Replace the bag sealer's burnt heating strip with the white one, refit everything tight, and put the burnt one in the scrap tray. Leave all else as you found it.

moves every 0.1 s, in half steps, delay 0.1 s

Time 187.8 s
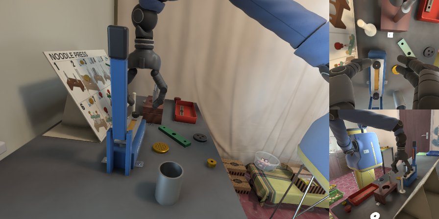C521 R491548389500600500600500496067t500454675i515543676m485543676e565428463

R553444498499500535500t500498501e579468559
R553444498500500537500t500500499
R551446498499500535500t500499499i500501500
R545454496500500531500
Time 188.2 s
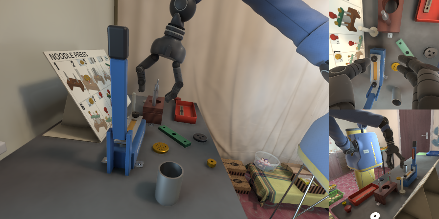C521 R500538389476597500597524496071t500453676i515546678m485547678e578422472

R537462498501500527500
R526472497501500518500
R518480497499500513500
R510490497
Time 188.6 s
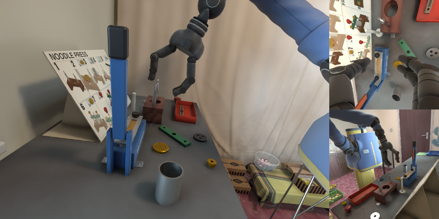C521 R507531389458591500591542496072t500452676i515546678m485547678e590418479

hold
hold
hold
hold
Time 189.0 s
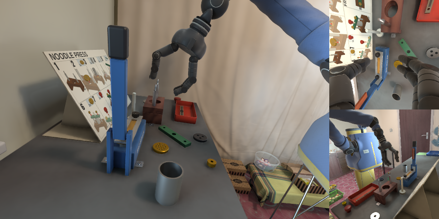C521 R508530389458591500591542496072t500452676i515547678m485547678e590418479

hold
hold
hold
hold
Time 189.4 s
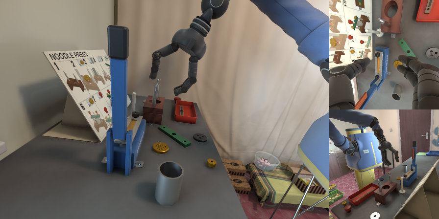C521 R508530389458591500591542496072t500452676i515547678m485547678e590418479

hold
hold
hold
hold
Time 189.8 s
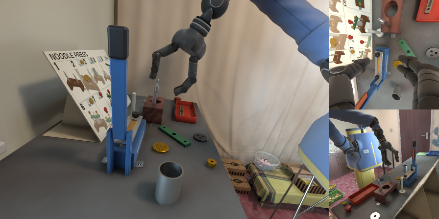C521 R508530389458591500591542496072t500452676i515547678m485547678e590418479

done
